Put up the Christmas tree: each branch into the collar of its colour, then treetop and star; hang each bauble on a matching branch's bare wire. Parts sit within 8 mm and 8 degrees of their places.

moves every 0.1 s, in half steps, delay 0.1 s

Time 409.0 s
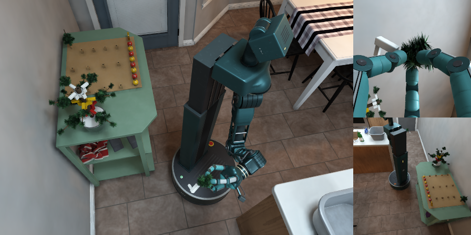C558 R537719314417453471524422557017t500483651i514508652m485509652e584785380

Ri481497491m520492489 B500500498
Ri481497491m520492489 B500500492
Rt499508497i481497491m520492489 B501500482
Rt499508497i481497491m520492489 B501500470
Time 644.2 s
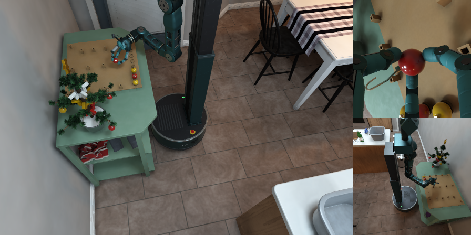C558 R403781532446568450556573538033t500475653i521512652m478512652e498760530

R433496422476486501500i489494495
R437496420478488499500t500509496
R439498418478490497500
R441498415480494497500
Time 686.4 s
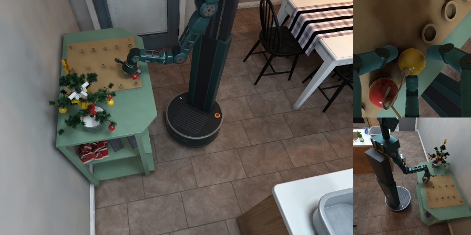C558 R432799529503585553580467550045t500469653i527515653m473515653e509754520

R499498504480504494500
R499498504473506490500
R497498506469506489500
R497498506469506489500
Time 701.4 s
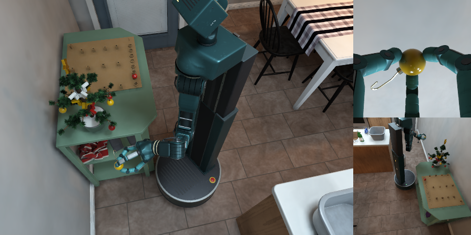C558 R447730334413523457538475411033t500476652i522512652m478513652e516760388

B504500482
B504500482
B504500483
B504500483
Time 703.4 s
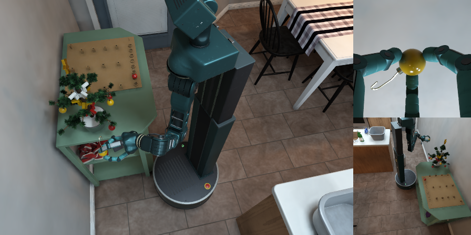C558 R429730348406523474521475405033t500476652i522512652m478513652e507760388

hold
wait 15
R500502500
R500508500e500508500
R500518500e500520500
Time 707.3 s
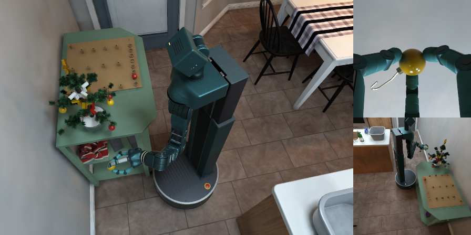C558 R429774348406523474521475405033t500476652i522512652m478513652e507802390

R500540500e500540500
R500540500e500540500
R500532500e498540493
R500520500e495532488
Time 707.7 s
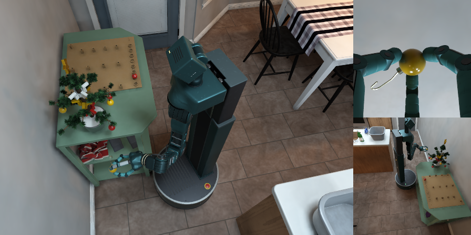C558 R429783348406523474521475405033t500476652i522512652m478513652e507811390

R500508500e498516493
R500502500
hold
hold
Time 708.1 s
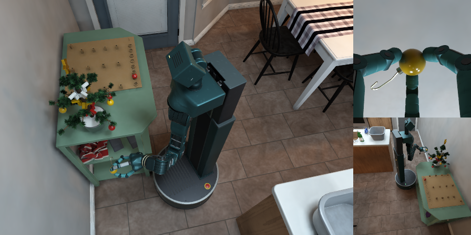C558 R429785348406523474521475405033t500476652i522512652m478513652e506815388

R483498510508508502500
R463494524516518502500
R445490538525528500500
R430488549533534500500
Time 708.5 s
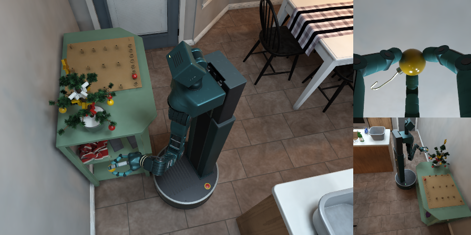C558 R426785350405523481515481403033t500476652i522512652m478513652e505814386

R422484555538536497500
R422480559539536491500
R423478561542536488500
R423476561543534486500
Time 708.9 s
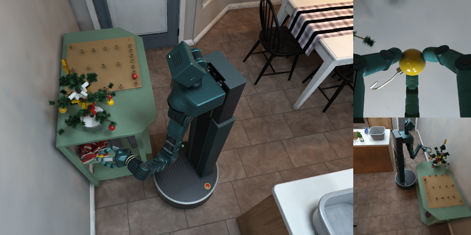C558 R409781363405527513489508401033t500476652i522512652m478513652e493811376

R423474561539532483500
R425472562536532480500
R433462564527532482500
R447450565515532487500
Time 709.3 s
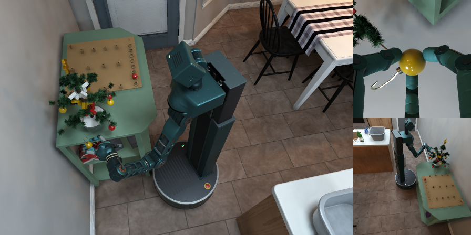C558 R393776378416530545468540414033t500476652i522512652m478513652e477804370

R466440562507532498500
R485438554503532505500
R499450539502524509500
R503464521503516511500
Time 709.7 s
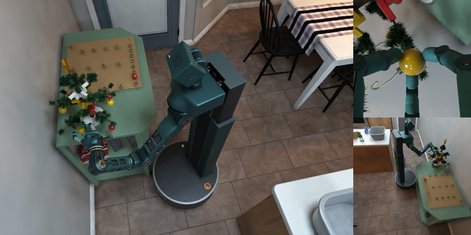C558 R385763392431530566450548427033t500476652i522512652m478513652e462793368

R502480509
R501494502
hold
hold
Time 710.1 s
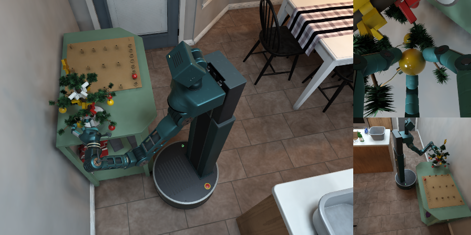C558 R385758395435525572443546432033t500476652i522512652m478513652e459791368

R512502503
R523502506
R528502505
R526504504
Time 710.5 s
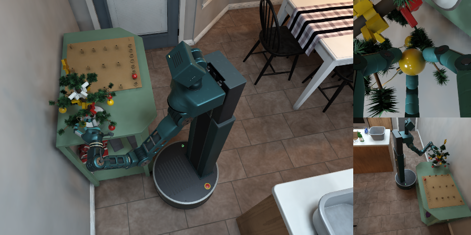C558 R389759396435525571443546432033t500476652i522512652m478513652e461793368

R520512503
R512518503
R504520501
R500518500
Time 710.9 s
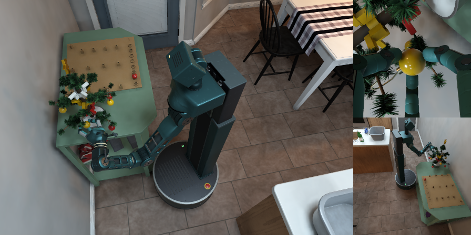C558 R392761396435525571443546432033t500476652i522512652m478513652e464796370

R500510500
R500504500
hold
Rt500508497i489493495m512494495
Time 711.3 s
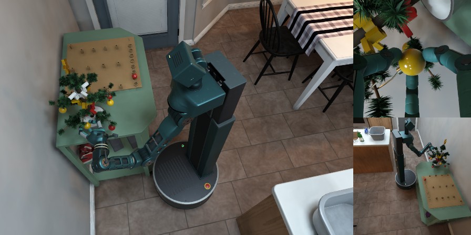C558 R392763396435525572443546432033t500476652i521512652m478513652e465797370

Rt500506498i492494497m509496497
Rt500502499i497498499m503499499
Rt500499500i501500500m499500500
Rt500499500i501501500
Rt500498500i502501500m499501500
Rt500498500i502501500m498501500
Rt500496500i503502500m497502500
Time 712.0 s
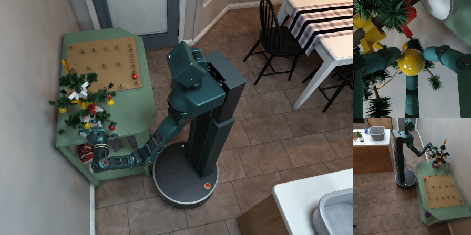C558 R392763396435525572443546432038t500473652i523513653m476514653e465797370

hold
Ri503502500
Ri502501500
R500498498
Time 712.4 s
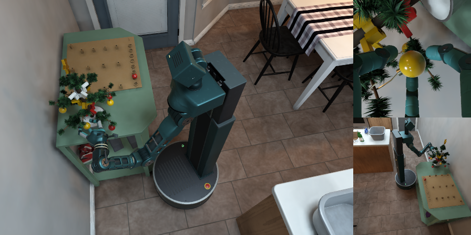C558 R392763396435525572443546432044t500469652i526515653m473515653e465797370

R508496492
R516494483
R523492475
R526490469
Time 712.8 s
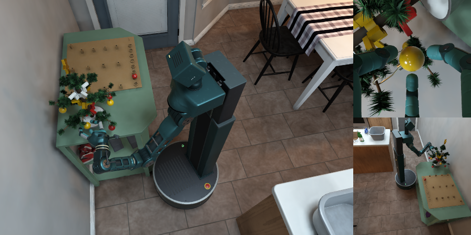C558 R395763394435525572443546432045t500469652i527516653m473515653e466797369

R523488473
R520492478
R511496488
hold
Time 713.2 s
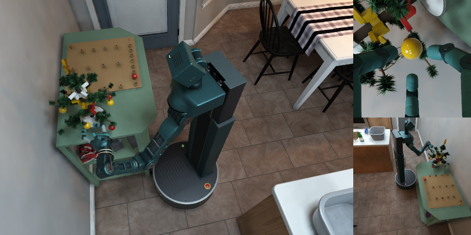C558 R399761388435525571443546432045t500469652i527516653m473515653e467796366

hold
hold
R500488494495496511500
R501476486489492526500
R502462482482488541500
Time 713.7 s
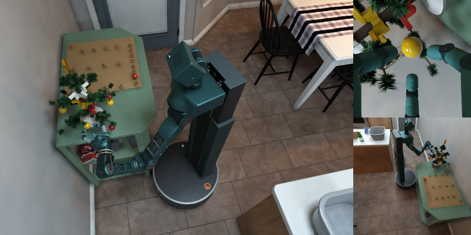C558 R399760388433524570442543431045t500469652i527516653m473515653e468796365

R501454480473484551500
R500450484466484555500
R501450488462484554500
R500450494460484552500
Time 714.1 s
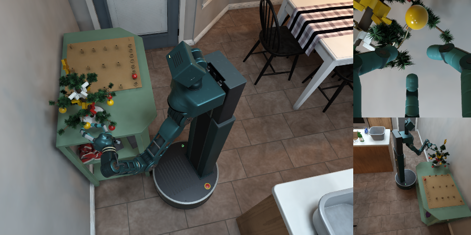C558 R399750384420510559441507419045t500469652i527516653m473515653e468795362

R499450498458486551500
R499448504456486551500
R499448506455486549500
R498448510453488548500
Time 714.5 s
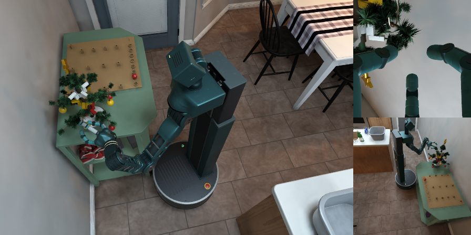C558 R399738383413494549457460419045t500469652i527516653m473515653e466792360

R497448514453488548500
R496446517453488548500
R497446520452490546500
R497446522452490546500
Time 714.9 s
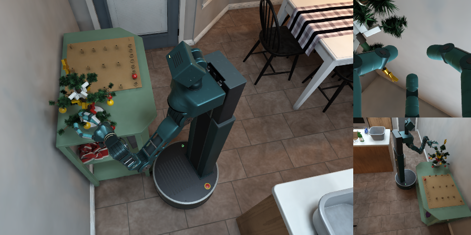C558 R398726385414478546486423438045t500469652i527516653m473515653e461788359

R496444526452490546500
R497442530450490545500
R496444532450490545500
R495444536450490545500
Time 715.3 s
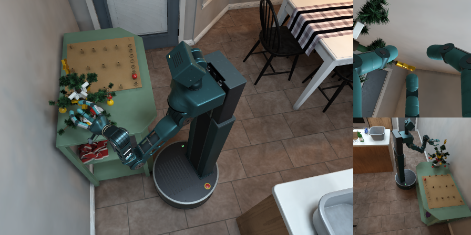C558 R398713391420467550520406471045t500469652i527516653m473515653e453781360

R495442538450490545500
R496440540448490543500
R495440544448488543500
R493438546449486541500
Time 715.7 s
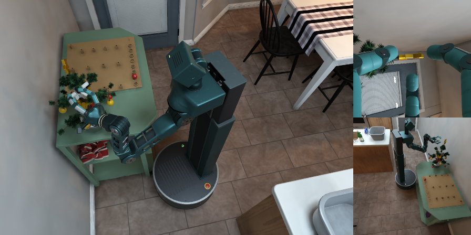C558 R397700399428463559552415510045t500469652i527516653m473515653e444772365

R492438548447484540500
R492436549445480538500
R491434553446478536500
R490432555445476532500
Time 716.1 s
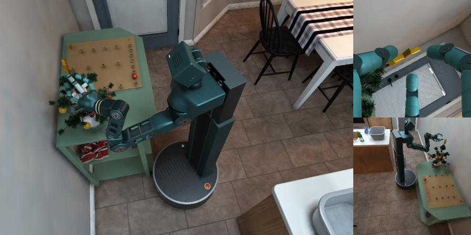C558 R395687410431467565570446546045t500469652i527516653m473515653e433760377

R489432559444474527500
R492436564442472519500
R495446571440472508500
R496468581440476493500
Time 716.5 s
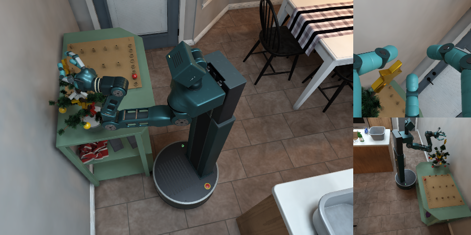C558 R393672423425481563566486574045t500469652i527516653m473515653e426743400

R498492592443484480500
R499520597447494472500
R499540597454504470500
R496552592462510472500
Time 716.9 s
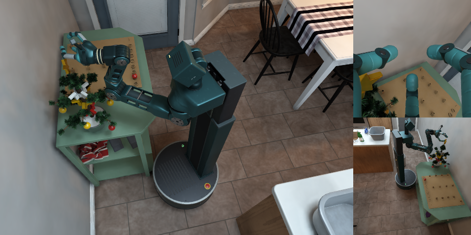C558 R392671442419516556558513580045t500469652i527516653m473515653e432727431

R496558590466514473500
R497564586469516474500
R500570582473518475500
R502574577475520475500
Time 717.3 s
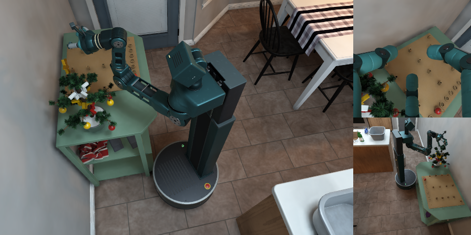C558 R392684462431548555569521569045t500469652i527516653m473515653e440726446

R505578573473520477500
R509580570472520479500
R514582567472522479500
R520584563472524479500
